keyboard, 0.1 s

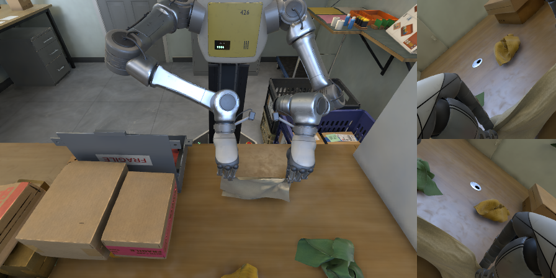R 61 563 419, 0 100 -1, 1 -1 -100, 0, tips 17 43 133, 18 59 134, 7 49 68, -11 46 61. L 254 566 409, 0 100 -1, 15 1 99, 0, tips 17 -43 133, 18 -59 134, 7 -49 68, -11 -47 60. Base. Camera 682, -1 69 72, 100 1 0

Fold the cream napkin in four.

R> d1 f3 w7 L> d1 f3 w8
